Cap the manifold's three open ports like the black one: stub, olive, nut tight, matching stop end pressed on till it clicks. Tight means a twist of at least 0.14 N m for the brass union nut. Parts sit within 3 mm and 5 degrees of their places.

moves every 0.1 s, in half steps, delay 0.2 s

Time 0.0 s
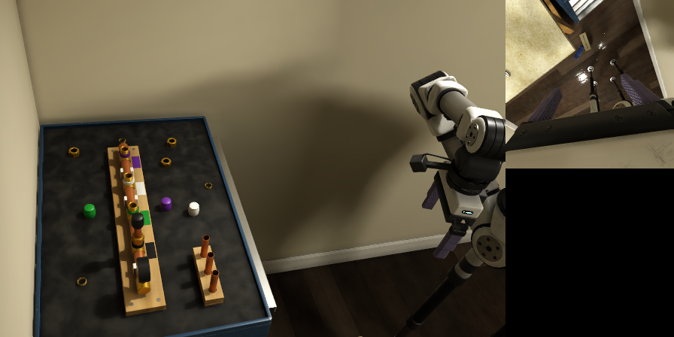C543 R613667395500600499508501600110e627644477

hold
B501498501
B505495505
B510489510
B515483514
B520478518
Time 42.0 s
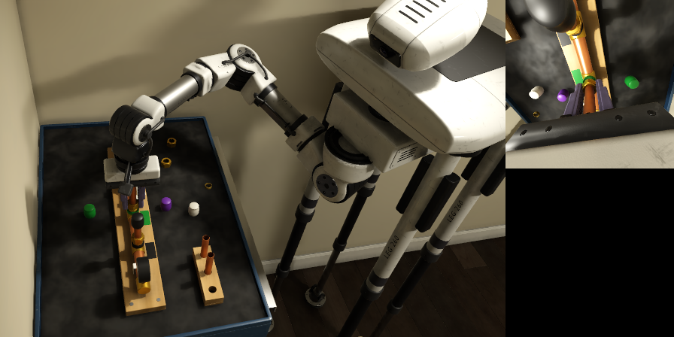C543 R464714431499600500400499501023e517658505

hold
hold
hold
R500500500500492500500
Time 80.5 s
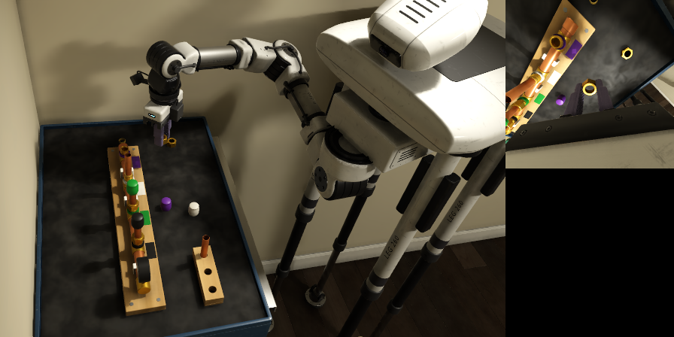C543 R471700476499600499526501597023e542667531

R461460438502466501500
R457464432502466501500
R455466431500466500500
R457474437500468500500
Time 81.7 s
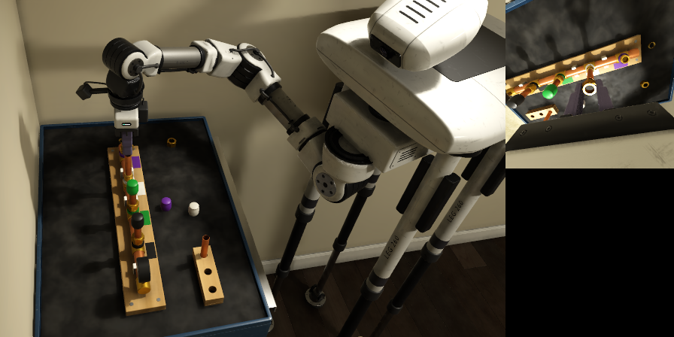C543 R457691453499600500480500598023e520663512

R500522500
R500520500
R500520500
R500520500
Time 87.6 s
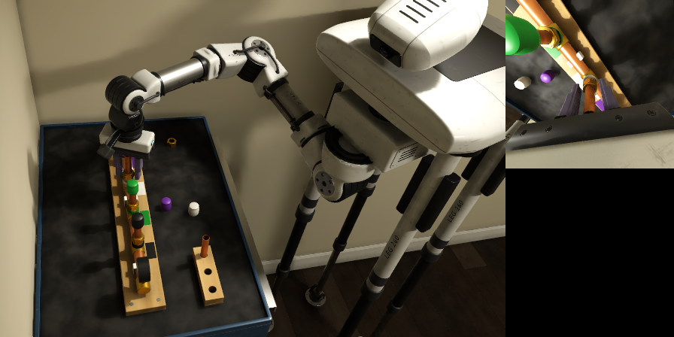C543 R457713454499600500402499483034e524662515

R500502500500394500500
R500500500500392500500
R500500500500392500500
R500500500500394500500
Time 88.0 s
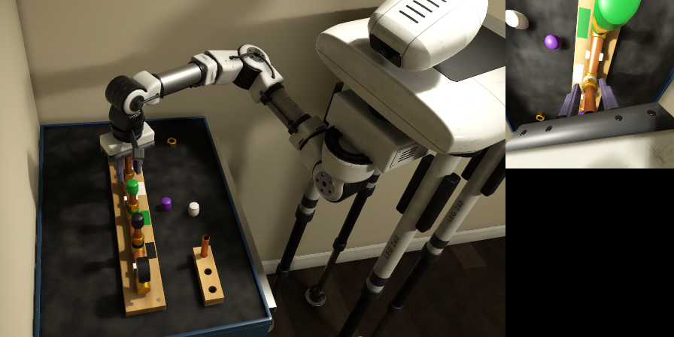C543 R457713454499600500436499423034e522668516

R500502500500394500500
R500500500500394500500e500500500
R501500498500394500500
R500500500500394500500e499508502
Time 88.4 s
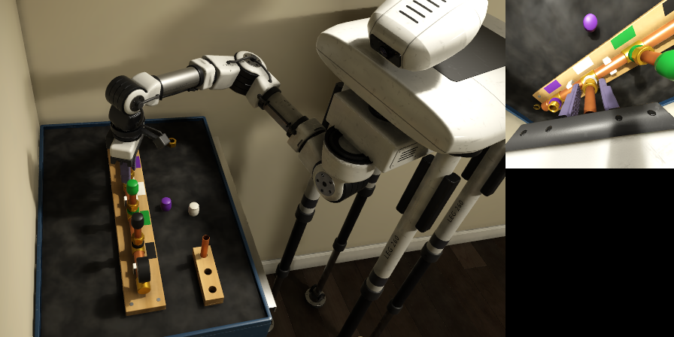C543 R457713454499600500511500401034e521671516

R500500500500392500500e502496501
R500500500500392500500e504488500
R500500500500394500500
R500500500500394500500
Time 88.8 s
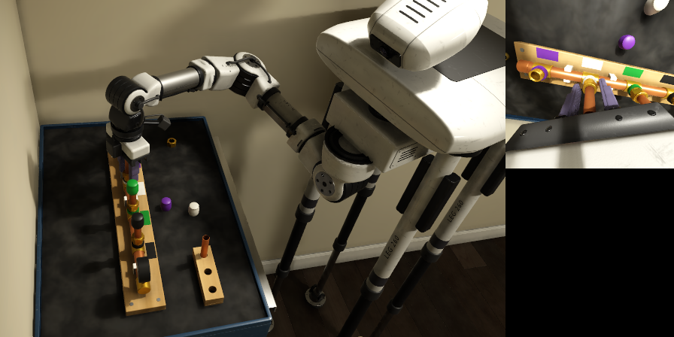C543 R457713454499600500585501448034e521671516

R498500499500394500500e502494501
R500500500500392500500
R502498501500392500500e498504499
R500502500500394500500e501496498
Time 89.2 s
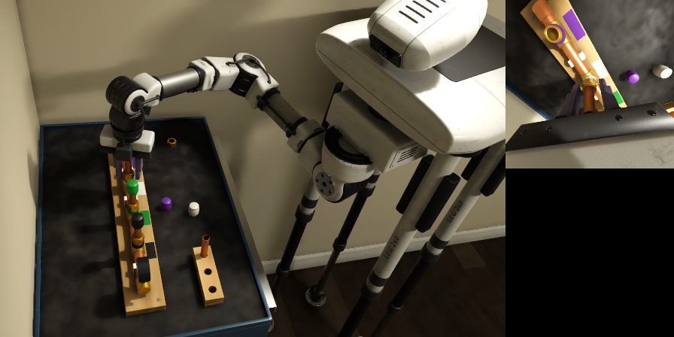C543 R457713454499600500599501515034e521671517

R498502499500394500500e503490499
R500500500500394500500
R500498500500394500500
R500500500501392498500e501492498
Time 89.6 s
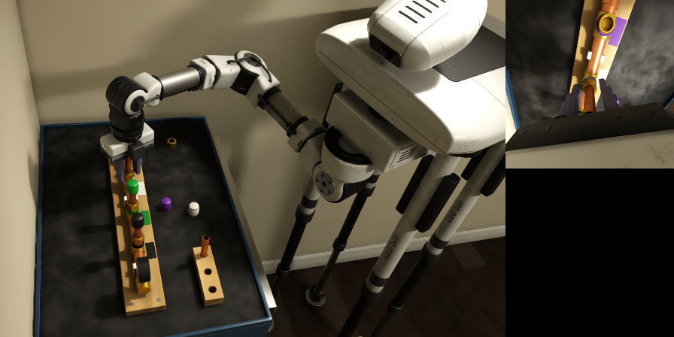C543 R457713454498600500549501587034e521672517

R500500500501400498500
R500500500500438500500e504496502
R500500500
hold
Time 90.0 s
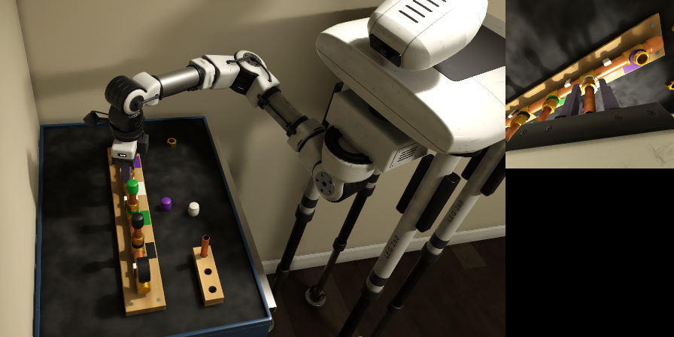C543 R457713454499600500487500599034e521671516

R500500500500500500466
R500500500
hold
hold
hold
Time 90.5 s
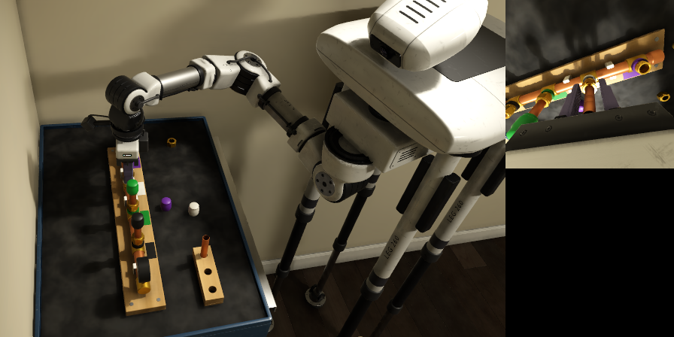C543 R457713454499600500483500599034e521671516

hold
hold
hold
R500500500500544500500
R500500500500590500500
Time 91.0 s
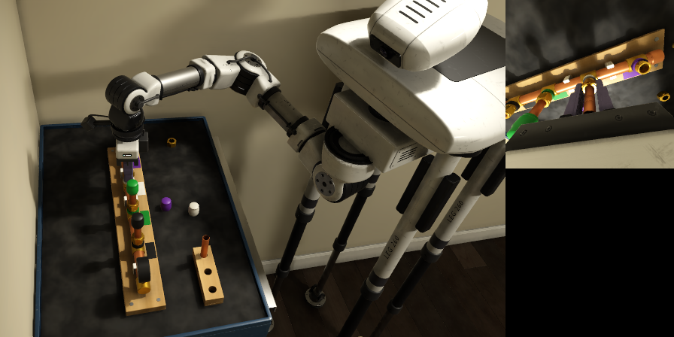C543 R457713454499600500483500599023e521671516

R500500500500606500500
R500500500500608500500
R500500500500608500500
R500500500500608500500
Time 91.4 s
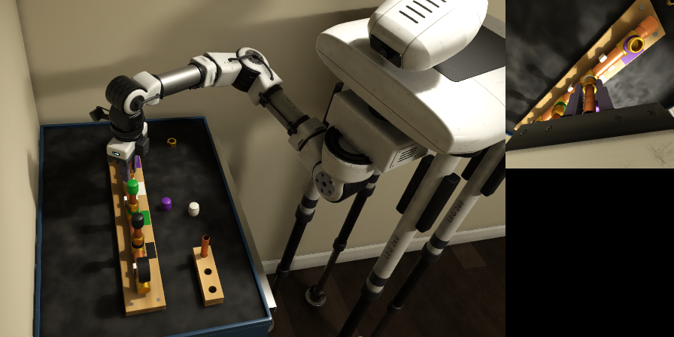C543 R457713454499600499544501590023e523667516

R500500500500608500500
R500500500500608500500e505484498
R500500500500606500500e501494498
R502500501500606500500
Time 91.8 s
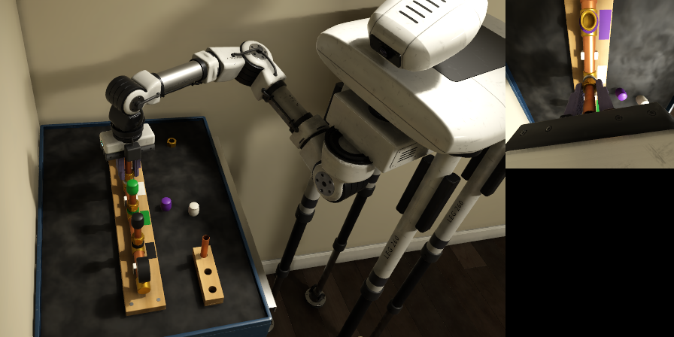C543 R457713454499600500598501519023e524662515

R502500501500608500500e499504502
R502500501500608500500
R502500501500608500500e501496498
R502500501500608500500e497508501
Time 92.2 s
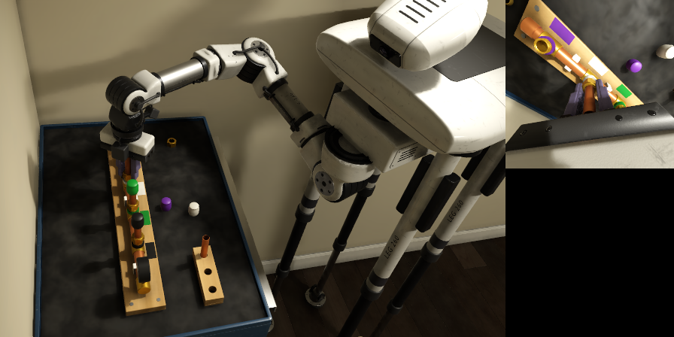C543 R457713454499600500587501451023e524661515

R502500501500606500500
R502500501500606500500e500500500
R502500501500608500500e497506501
R502500501500608500500
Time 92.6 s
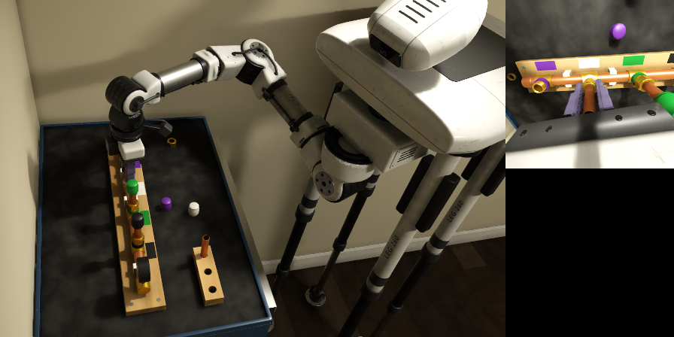C543 R457713454499600500515500401023e524661515

R502500501500608500500e500502500
R503500499500608500500
R503500499500608500500e499506502
R503500499500608500500e497510503
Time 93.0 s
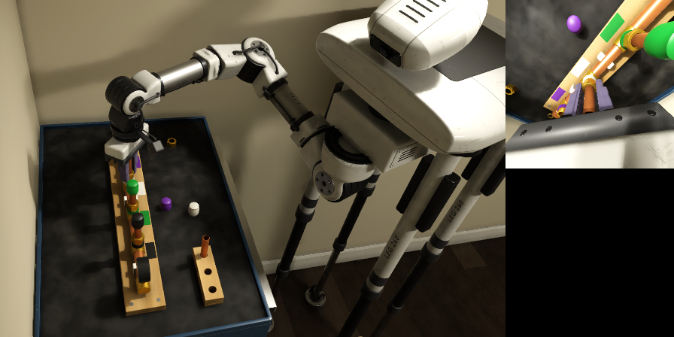C543 R457713454499600500447499415023e525661515

R503500499500606500500
R501500498500606500500e499504502
R501500498500608500500
R501500498500600500514e504492500
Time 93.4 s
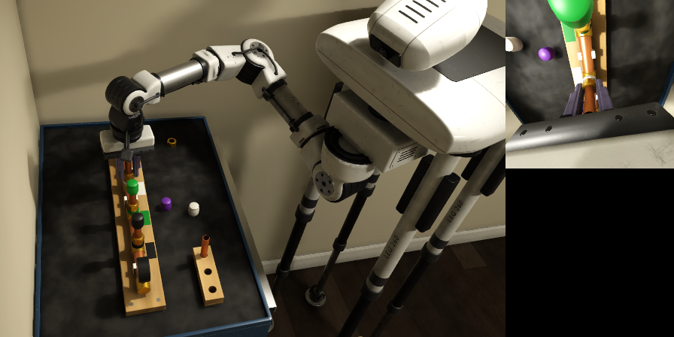C543 R457713454499600500402499480023e524662515

R501500498500562500511
R501500498500522500500
hold
hold
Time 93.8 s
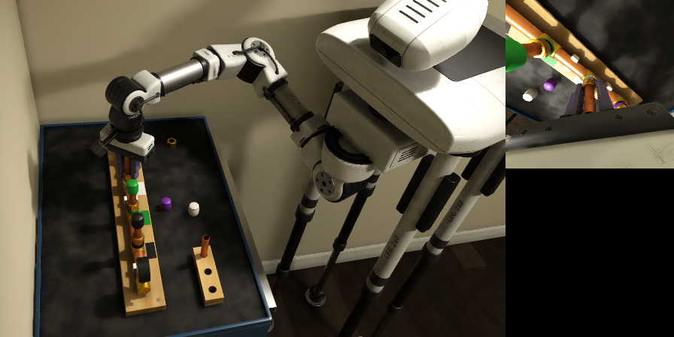C543 R457713454499600500407499538023e525660515

hold
R499500502500492500500
R499500502500456500500
R500500500500416500500
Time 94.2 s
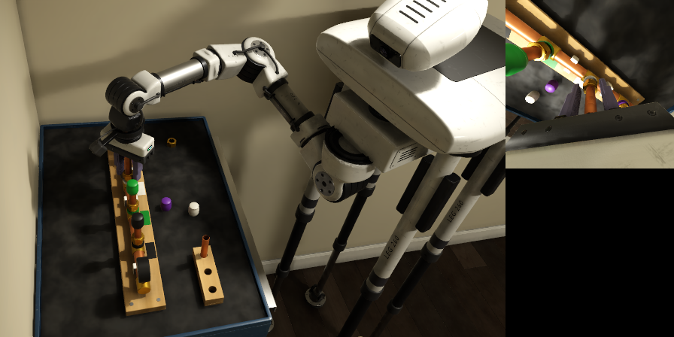C543 R457713454499600500406499535034e524660515

R500500500500396500500
R500500500500392500500
R500500500500394500500
R500500500500394500500
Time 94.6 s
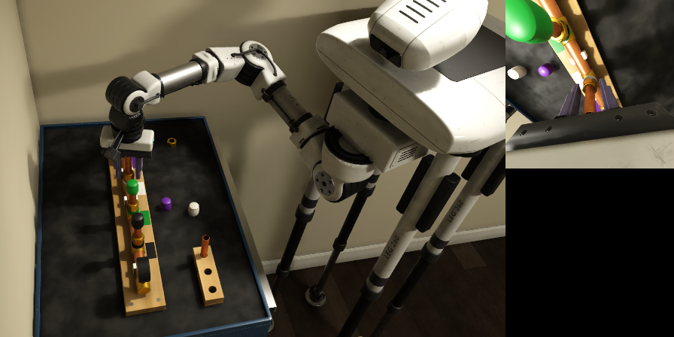C543 R457713454499600500403499476034e523665516

R500500500500394500500
R500500500500394500500
R500500500500392500500
R500502500500392500500e498502499
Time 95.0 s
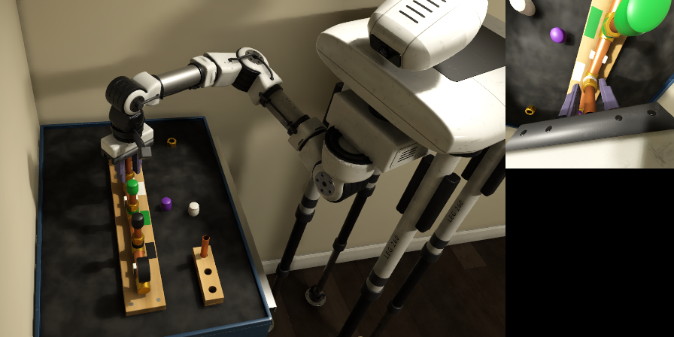C543 R457713454499600500450499413034e522670516

R500500500500394500500
R500500500500394500500
R500500500500392500500e499508502
R500500500500392500500e504488500
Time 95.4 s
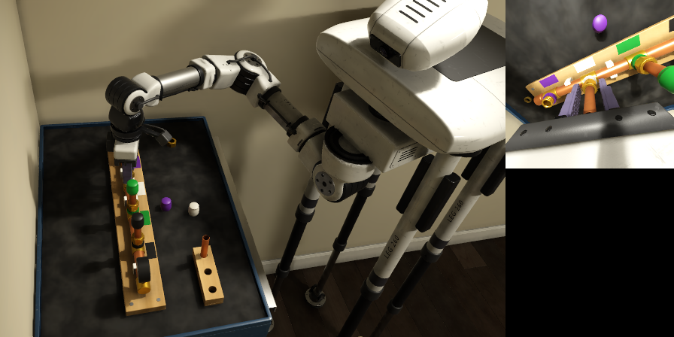C543 R457713454499600500528500404034e521672516

R500500500500394500500
R500500500500394500500
R498500499500394500500e501492498
R500500500500394500500e504486500
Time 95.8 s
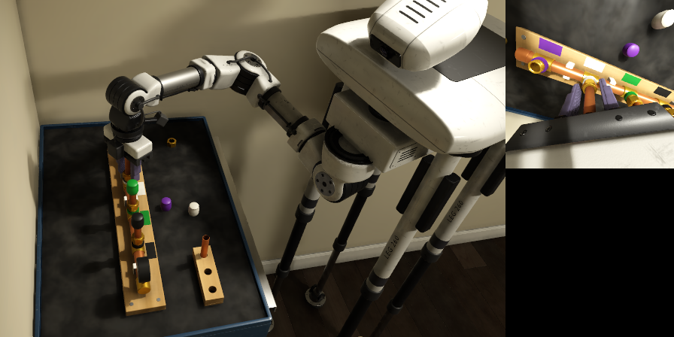C543 R457713454499600500589501454034e521673516

R502500501500394500500
R500500500500392500500e497510501
R498500499500392500500e501492498
R500500500500394500500
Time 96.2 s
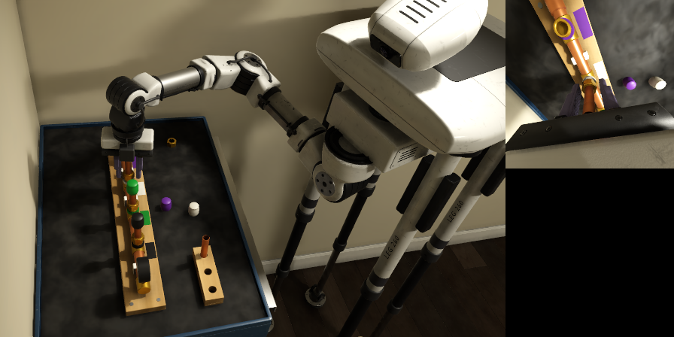C543 R457713454499600500591501541034e521672517

R502500501500394500500
R500500500500392500500e500498500
R498502499501392498500e503484497
R500500500500402500500
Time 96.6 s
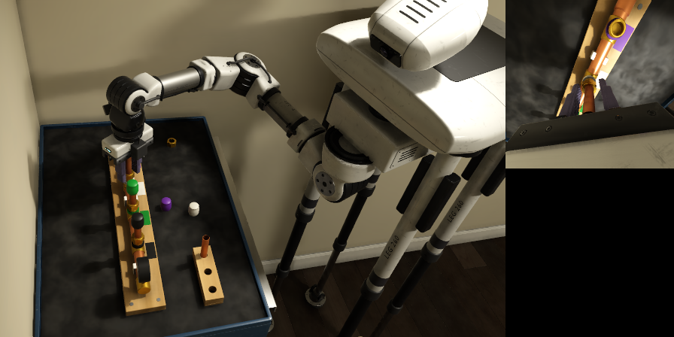C543 R457713454499600499543501591034e521672517

R500500500500438500500
hold
hold
R500500500500500500466
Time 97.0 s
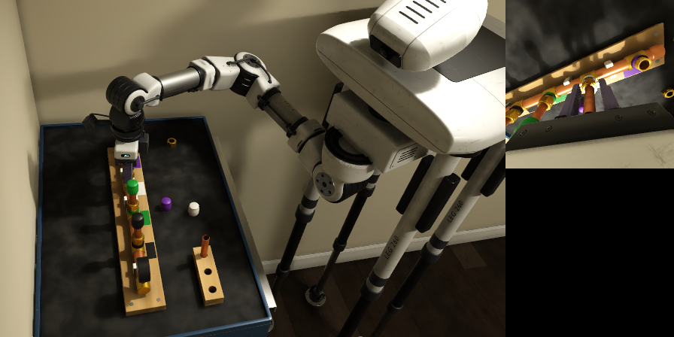C543 R457713454499600500486500599034e521672517

R500500500
hold
hold
hold
hold
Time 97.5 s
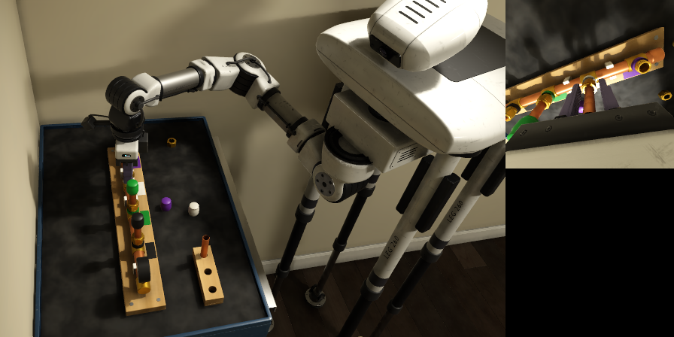C543 R457713454499600500486500599024e521672516

hold
hold
R500500500500546500500
R500500500500590500500
R500500500500606500500
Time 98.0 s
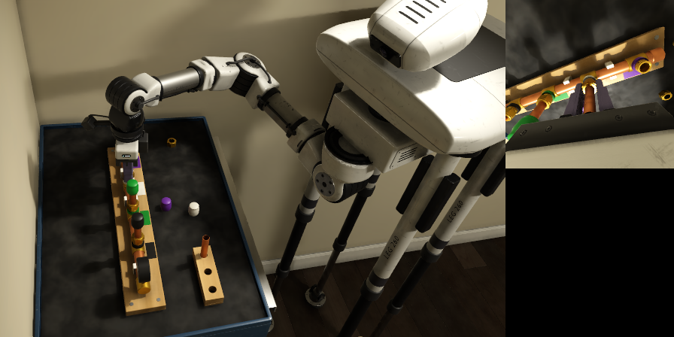C543 R457713454499600500490500599023e521672516

R500500500500606500500
R500500500500606500500
R500500500500606500500
R500500500500608500500
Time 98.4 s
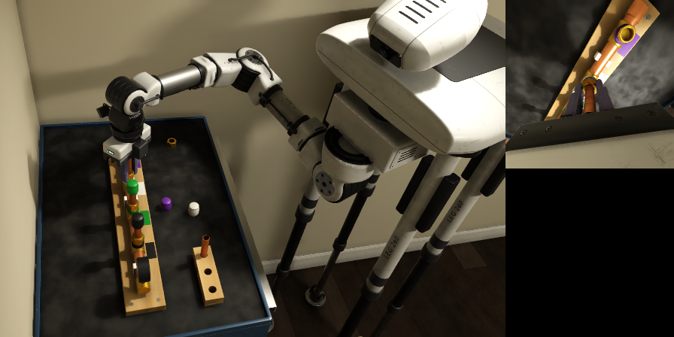C543 R457713454499600500564501577023e523667516

R500500500500608500500e511464494
R500500500500608500500e505482498
R500500500500606500500e500500500
R500500500500606500500
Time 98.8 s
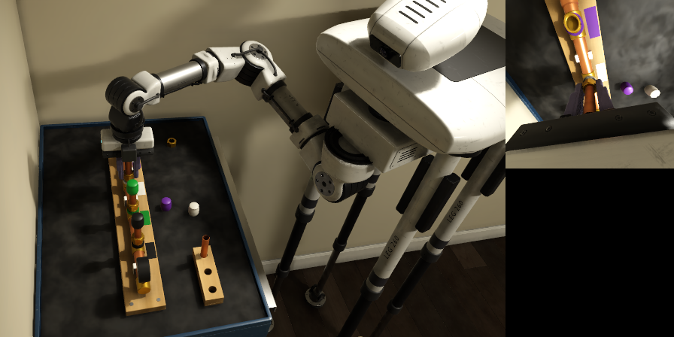C543 R457713454499600500600501497023e524661515

R500500500500608500500e499504502
R502500501500608500500
R502500501500606500500e499506502
R502500501500606500500e497510501
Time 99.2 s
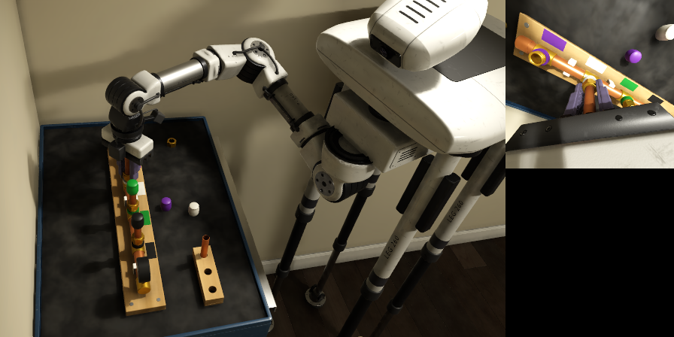C543 R457713454499600500574501433023e524661515

R500500500500608500500
R500500500500608500500e499502502
R500500500500608500500e499504502
R502500501500606500500e502498501
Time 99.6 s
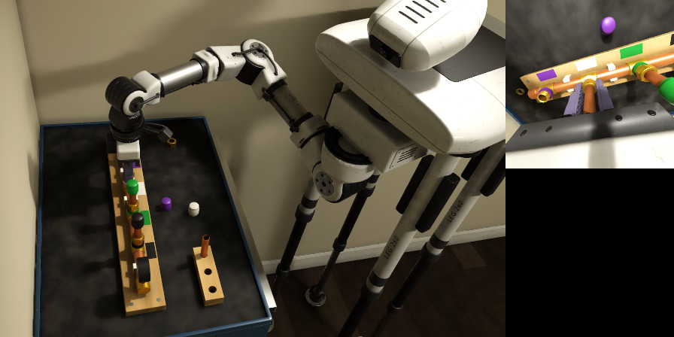C543 R457714454499600500503500400023e524662515

R502500501500606500500e499506502
R500500500500608500500
R500500500500608500500e500500500
R500500500500606500500e497506501
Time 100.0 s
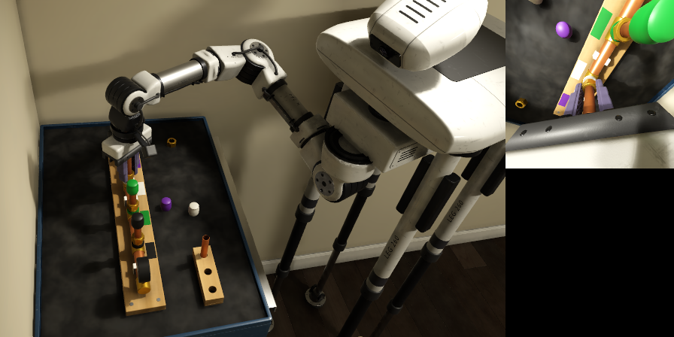C543 R457714454499600500430499429023e524661515

R500500500500606500500
R500500500500608500500
R500500500500600500500
R500500500500564500500
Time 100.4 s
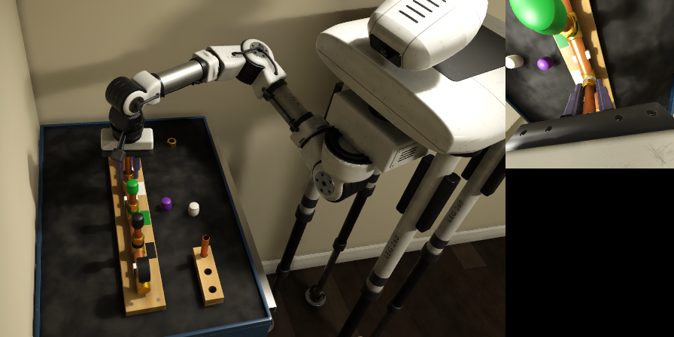C543 R457714454499600500400499501023e525659514

hold
hold
hold
R500500500500502500500
